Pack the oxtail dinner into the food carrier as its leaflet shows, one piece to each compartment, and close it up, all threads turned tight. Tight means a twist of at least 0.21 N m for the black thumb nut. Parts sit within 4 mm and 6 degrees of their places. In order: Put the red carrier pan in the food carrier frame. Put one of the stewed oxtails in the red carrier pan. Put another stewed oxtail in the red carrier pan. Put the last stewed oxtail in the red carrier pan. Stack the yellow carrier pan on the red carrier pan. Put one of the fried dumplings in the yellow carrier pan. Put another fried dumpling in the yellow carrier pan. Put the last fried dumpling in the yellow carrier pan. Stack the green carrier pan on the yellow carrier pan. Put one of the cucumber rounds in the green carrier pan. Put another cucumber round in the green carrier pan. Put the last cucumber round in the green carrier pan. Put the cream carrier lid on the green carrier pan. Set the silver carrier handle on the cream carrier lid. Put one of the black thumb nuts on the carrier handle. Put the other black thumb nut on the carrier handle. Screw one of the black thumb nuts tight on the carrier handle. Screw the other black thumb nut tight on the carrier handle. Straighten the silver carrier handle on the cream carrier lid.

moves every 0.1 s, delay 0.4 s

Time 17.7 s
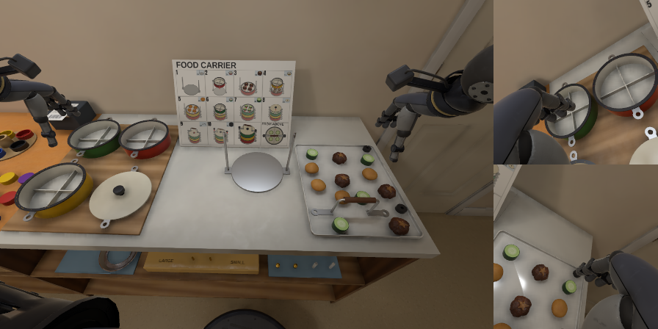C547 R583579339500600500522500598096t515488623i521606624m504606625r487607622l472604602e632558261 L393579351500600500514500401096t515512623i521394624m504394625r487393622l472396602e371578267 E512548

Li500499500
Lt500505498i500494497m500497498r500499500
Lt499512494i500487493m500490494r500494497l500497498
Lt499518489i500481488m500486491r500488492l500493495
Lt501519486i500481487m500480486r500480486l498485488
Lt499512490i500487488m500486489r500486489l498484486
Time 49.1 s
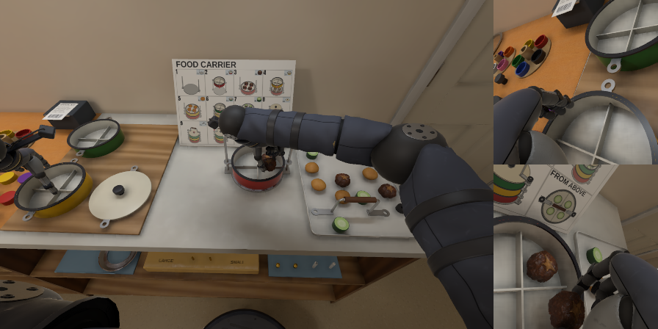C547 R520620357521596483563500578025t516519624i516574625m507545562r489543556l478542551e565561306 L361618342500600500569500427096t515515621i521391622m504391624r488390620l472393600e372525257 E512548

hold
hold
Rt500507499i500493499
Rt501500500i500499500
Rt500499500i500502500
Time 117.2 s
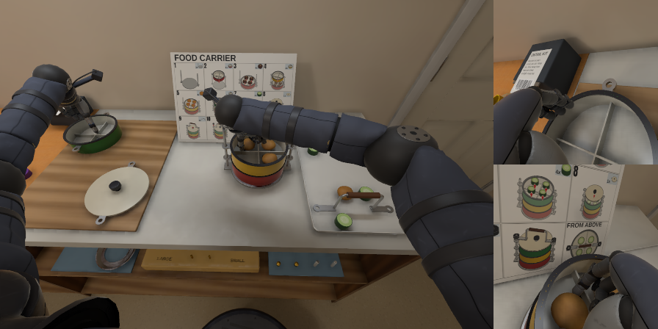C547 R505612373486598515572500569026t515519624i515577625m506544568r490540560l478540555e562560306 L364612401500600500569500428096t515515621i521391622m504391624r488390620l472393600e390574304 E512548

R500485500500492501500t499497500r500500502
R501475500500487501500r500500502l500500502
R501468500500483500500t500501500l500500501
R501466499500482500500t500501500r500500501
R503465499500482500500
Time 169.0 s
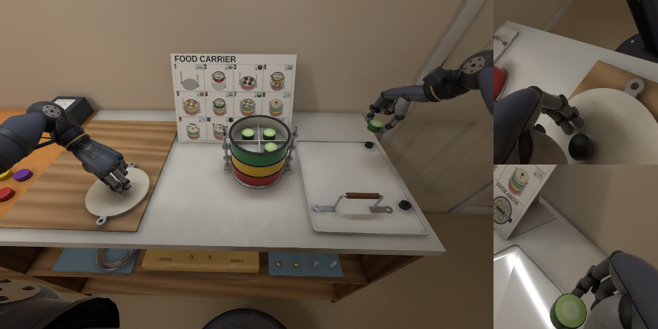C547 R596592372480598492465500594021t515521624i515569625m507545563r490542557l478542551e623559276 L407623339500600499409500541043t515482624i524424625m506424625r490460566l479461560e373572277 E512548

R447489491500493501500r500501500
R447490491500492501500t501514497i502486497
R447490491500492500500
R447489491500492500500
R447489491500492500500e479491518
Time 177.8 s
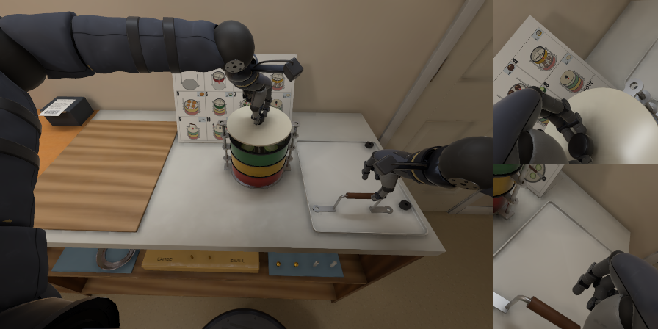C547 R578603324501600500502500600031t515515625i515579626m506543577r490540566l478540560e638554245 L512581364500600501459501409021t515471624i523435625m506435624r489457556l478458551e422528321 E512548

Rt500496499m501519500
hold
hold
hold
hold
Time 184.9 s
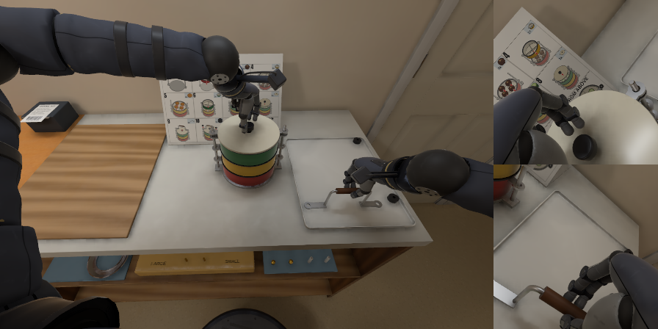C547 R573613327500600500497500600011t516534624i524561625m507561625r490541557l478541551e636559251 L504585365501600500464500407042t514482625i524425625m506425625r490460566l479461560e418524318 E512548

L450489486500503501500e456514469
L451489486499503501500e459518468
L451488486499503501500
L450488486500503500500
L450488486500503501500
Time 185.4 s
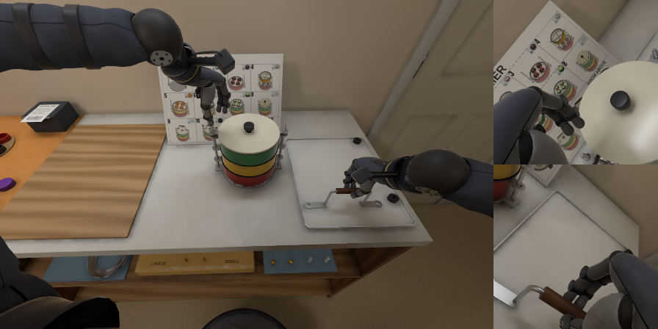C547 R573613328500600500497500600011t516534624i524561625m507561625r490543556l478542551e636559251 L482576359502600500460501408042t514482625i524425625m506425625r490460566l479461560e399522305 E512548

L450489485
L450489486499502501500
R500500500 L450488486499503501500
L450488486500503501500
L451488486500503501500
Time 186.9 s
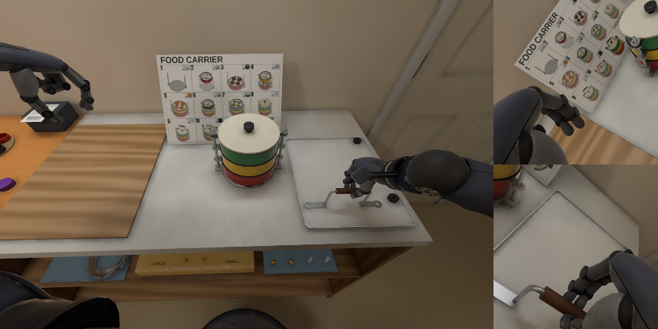C547 R573613328500600500497500600011t516534624i524561625m507561625r490543556l478542551e636559251 L415560340500600500449500414042t514482625i524425625m506425625r490460566l479461560e368559266 E512548

R496461500
R492452500e497479507
R483451501e494477515
R473456503e488477525
R463464505500500500500
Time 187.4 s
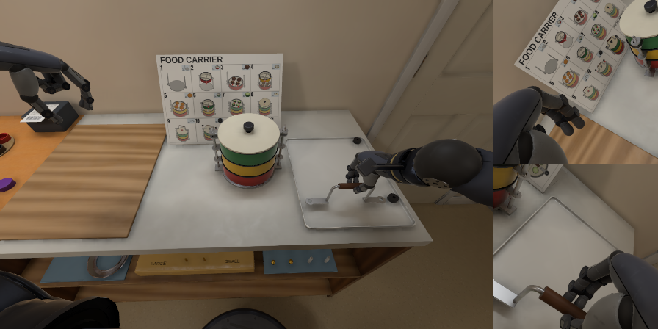C547 R572606328500600500497500600011t516534624i524561625m507561625r490543556l478542551e636557251 L415560340500600500449500414042t514482625i524425625m506425625r490460566l479461560e368559266 E512548

R457471506
R454477508501499500500
R453480512
R454481517e463481538
R455481521e461480534
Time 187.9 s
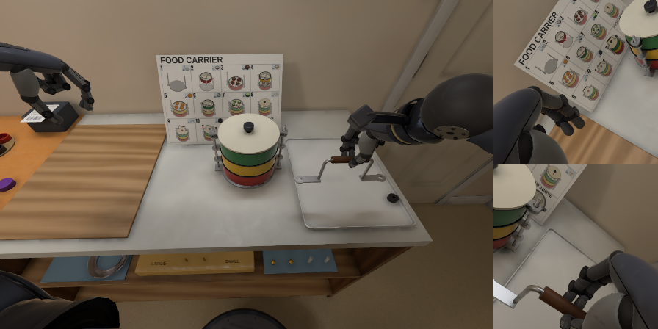C547 R559583329500600500497500600011t516534624i524561625m507561625r490543556l478542551e631546262 L415561340500600500449500414042t514482625i524425625m506425625r490460566l479461560e368559266 E512548

R457482526
R460483529
R462484532
R463485534
R464487535501499500500
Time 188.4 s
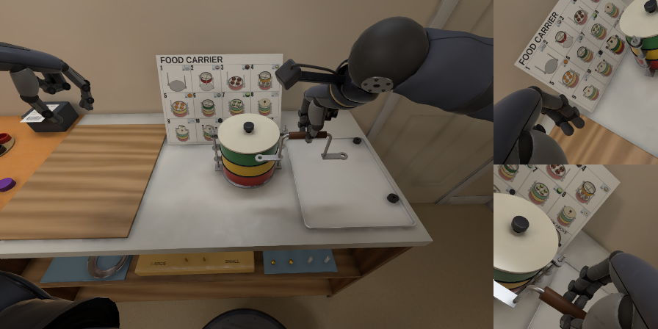C547 R534572338500600501496499600011t516534624i524561625m507561625r490543556l478542551e613536283 L415560340500600500449500414042t514482625i524425625m506425625r490460566l479461560e368559266 E512548

R466490533t501513496e459493515
R471497529
R478504523
R487511514
R495514507
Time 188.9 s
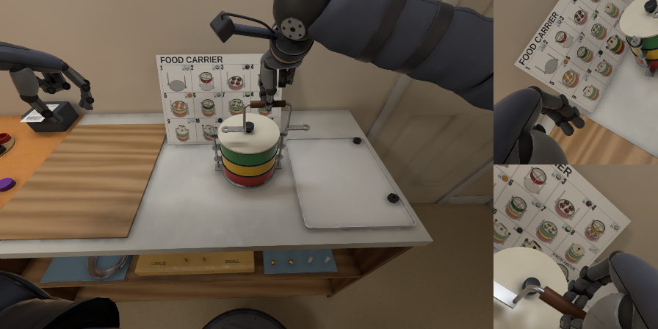C547 R514565356500600500496500600011t516534624i524561625m507561625r490543556l478542551e590531296 L415560340500600500449500414042t514482625i524425625m506425625r490460566l479461560e368559266 E512548

R499510502
R501503500
R501500500
hold
hold
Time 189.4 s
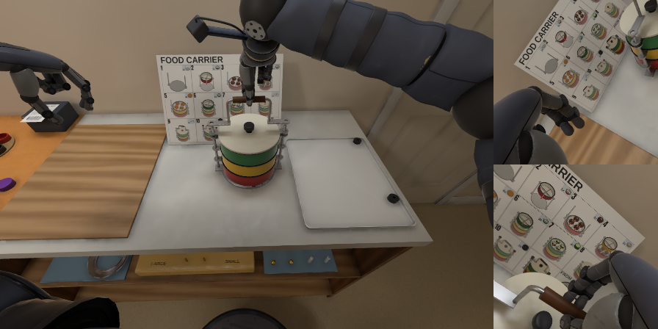C547 R505569365500600501496499600011t516534624i524561625m507560625r490543556l478542551e577533301 L415561340500600500449500414042t514482625i524425625m506425625r490460566l479461560e368559266 E512548

hold
hold
R501500500
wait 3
R500500499
R500502499501500501500
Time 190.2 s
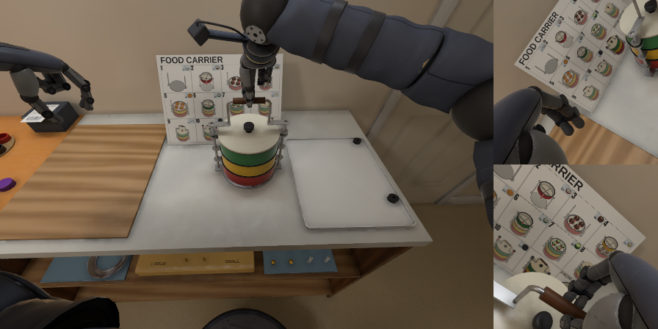C547 R505569365500600501496499600011t516534624i524561625m507560625r490543556l478542551e577533301 L415561340500600500449500414042t514482625i524425625m506425625r490460566l479461560e368559266 E512548

R500504499
R501504500
R500504500
R500504500
R500505500
R500505500
R500505499
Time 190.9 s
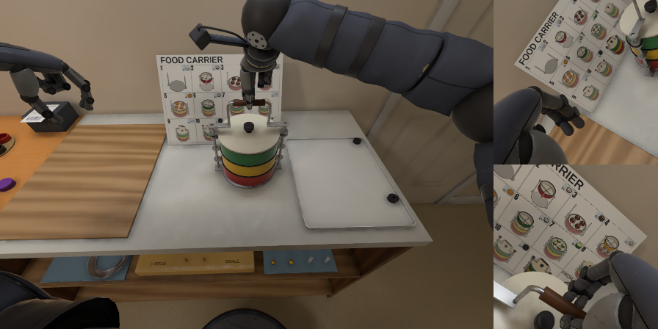C547 R505571365499600502496498600011t516534624i524561625m507560625r490543556l478542551e578534301 L415561340500600500449500414042t514482625i524425625m506425625r490460566l479461560e368559266 E512548

R500505499
R500505500
R500504500
R500503500
hold
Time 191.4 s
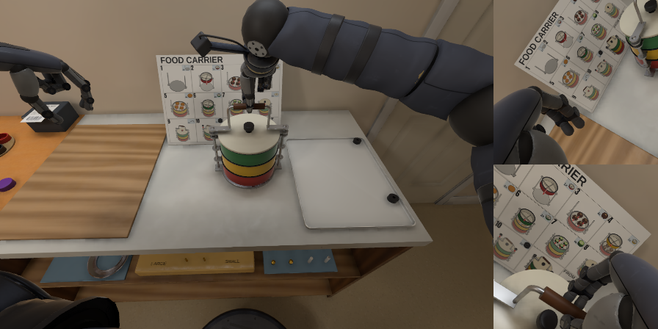C547 R505574365499600502496498600011t516534624i524561625m507560625r490543556l478542551e578536302 L415561340500600500449500414042t514482625i524425625m506425625r490460566l479461560e368559266 E512548

hold
Rt501509497i499494498m499495498
Rt500503499i500498499m500498499
Rt500499500i500501500m500501500
Rt500498500i500503500m500502500
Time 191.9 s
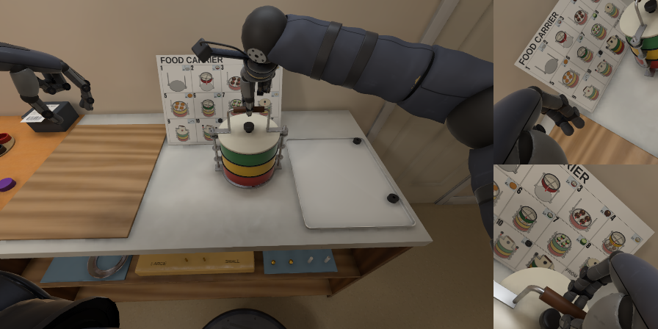C547 R505576365499600502496498600011t516534624i524561625m507560625r490543556l478542551e578537302 L415561340500600500449500414042t514482625i524425625m506425625r490460566l479461560e368559266 E512548

Rt500497500i500504500m500504500
Rt500496500i500504500m500504500
Rt500491500i500508500m500508500r500498504l500499504
Rr500499504l500499503
Rr500498507l501498505
Rl500500503
R501498499r500500503l500500503
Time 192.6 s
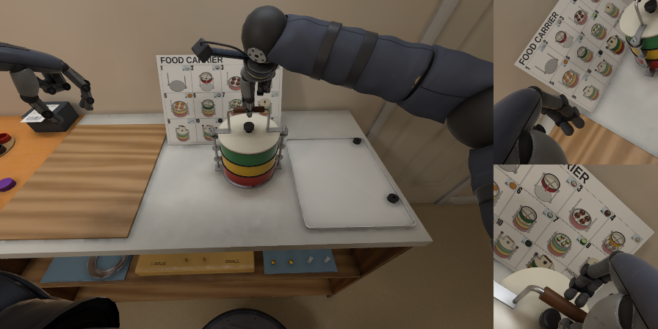C547 R505576365499600502496498600021t515529624i524566625m506565625r490543556l478542551e578537302 L415561340500600500449500414042t514482625i524425625m506425625r490460566l479461560e368559266 E512548

R502487500r500500502l500500503
R506477501r500500502l500500502e501486496
R520476505
R535483510r500500501l501500501
R545500514499501500500
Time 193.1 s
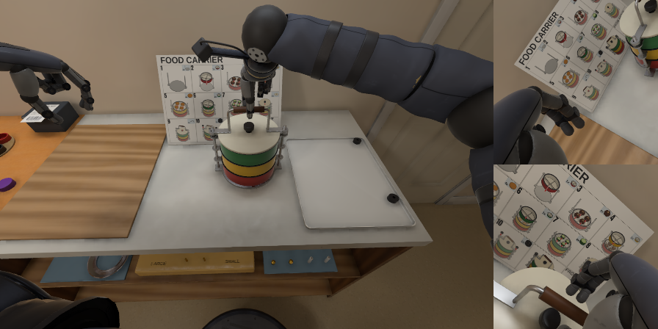C547 R505575365499600502496498600033t515523624i524571625m506571625r490541564l478540557e578537302 L415561340500600500449500414042t514482625i524425625m506425625r490460566l479461560e368559266 E512548

R547517514l501499501
R547526514
R545527513e530517490
R545527513e526514490
R545526513
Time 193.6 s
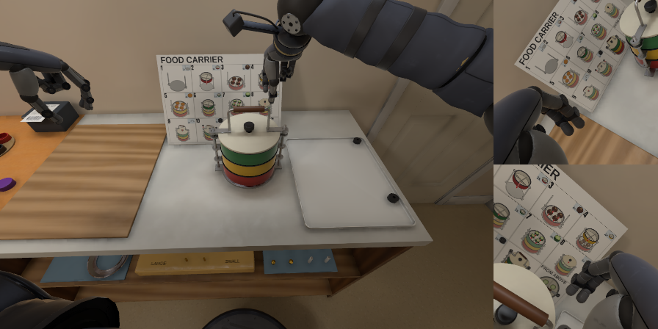C547 R521568370499600501496499600033t515523624i524571625m506571625r490541566l479540559e586534299 L415560340500600500449500414042t514482625i524425625m506425625r490460566l479461560e368559266 E512548

R546526513
R546526513
R545526513500501500500
R545526513
R545526513e512514492
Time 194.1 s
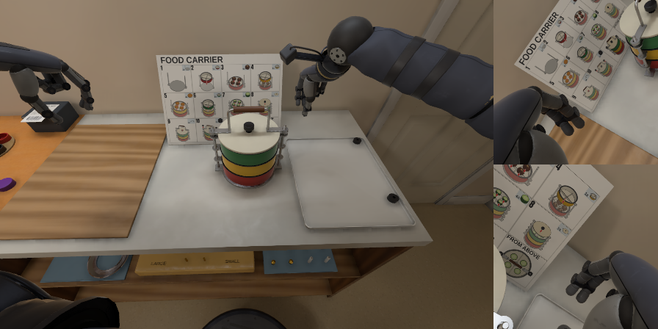C547 R546583377499600501496499600033t515522624i524571625m506571625r490540566l479539560e601543294 L415560340500600500449500414042t514482625i524425625m506425625r490460566l479461560e368559266 E512548

R546527513e510512493
R545527513
R545526514500501499500
R545526514
R545526513500500500500
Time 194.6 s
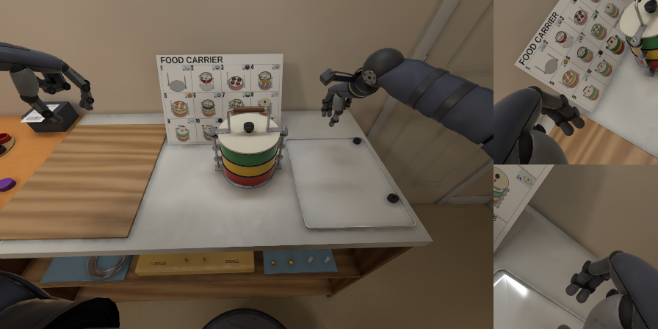C547 R570597384499600501497499600033t515522624i524571625m506571625r490540566l479539560e610553289 L415561340500600500449500414042t514482625i524425625m506425625r490460566l479461560e368559266 E512548

R544525512500500500500
R541523512
R531518509
R519512506
R509505503
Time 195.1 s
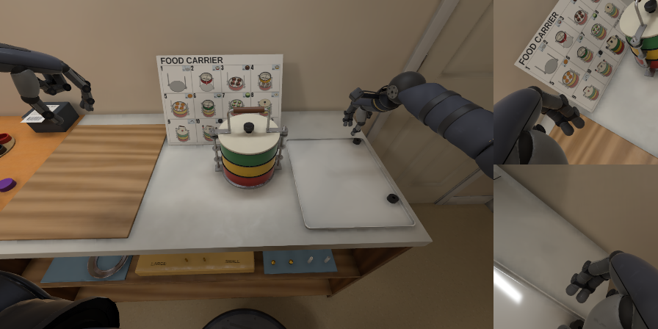C547 R595612391500600500497500600033t515522624i524571625m506571625r490540566l479539560e611561288 L415561340500600500449500414042t514482625i524425625m506425625r490460566l479461560e368559266 E512548

hold
hold
R500510500t500496500i500504500m500505500
R500521500
R500525500
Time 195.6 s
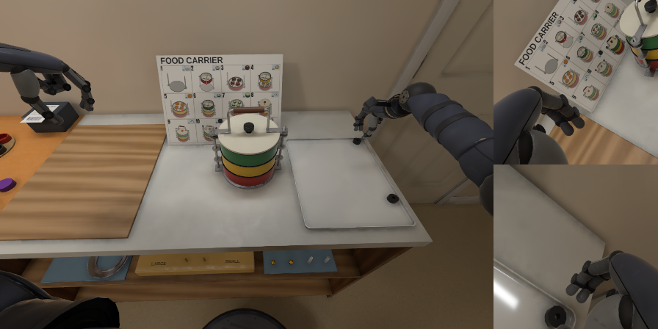C547 R607619394500600500498500600033t515522624i524571625m506571625r490540566l479539560e605566291 L415561340500600500449500414042t514482625i524425625m506425625r490460566l479461560e368559266 E512548

R500520501m500501500
R500511500
hold
R500501499
hold
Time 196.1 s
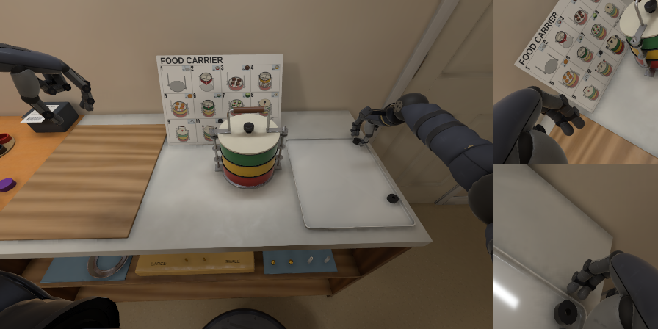C547 R607627394500600500498500600041t515519624i524575625m506576625r490540566l479539560e604569291 L415561340500600500449500414042t514482625i524425625m506425625r490460566l479461560e368559266 E512548

Rt500504500i499500500
Rt500512500m500500501
Ri500500501
Ri501500500m500499500
Rt500499499i500497499m500497498l500500499
Rt500503498i499494499m500494498r500500497l500500497
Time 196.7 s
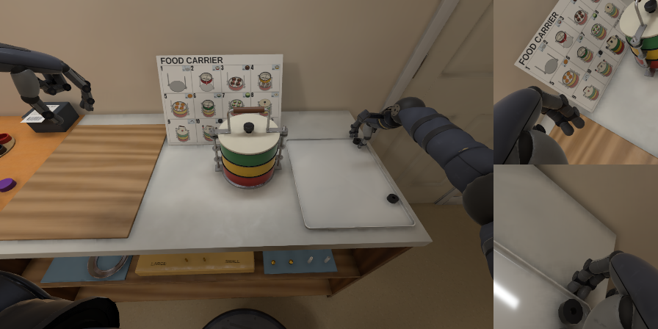C547 R607629394500600500498500600040t515521624i523576625m506576625r490540566l479539560e603571292 L415561340500600500449500414042t514482625i524425625m506425625r490460566l479461560e368559266 E512548

Rt501507497i499493499m500493498
Rr500500497l501500497
Rt501508498i500494499m500494499r500500497l501501498
Ri500494499r500500497l501501498
Ri500494499r500500497l500500498
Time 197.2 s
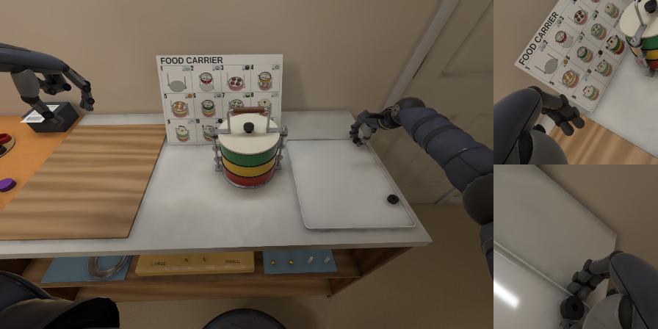C547 R607629394500600500498500600028t515530623i523573625m506573624r490540564l479539558e603571291 L415561340500600500449500414042t514482625i524425625m506425625r490460566l479461560e368559266 E512548

Rt501508498i500494499m499494499r500500497l500500498
Rl500500498
Rt501509498i499494499r500501498l500501498
hold
Rr499501499l500501499
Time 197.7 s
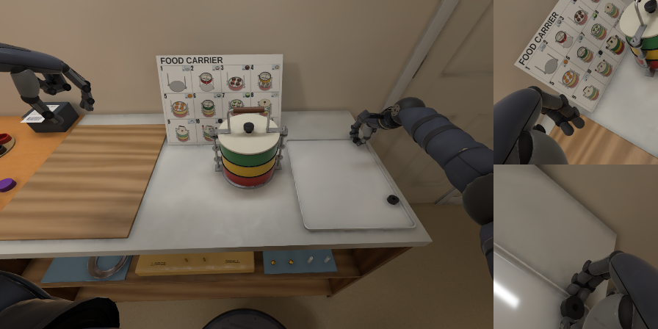C547 R607629394500600500498500600025t515531623i524572625m507571624r490540560l479540554e603571291 L415561340500600500449500414042t514482625i524425625m506425625r490460566l479461560e368559266 E512548

Rt502510497m500494498r499501499l500501499
Ri500494499
Rr500501499
Rt502510498r500501499
Ri499494499r500501499
hold
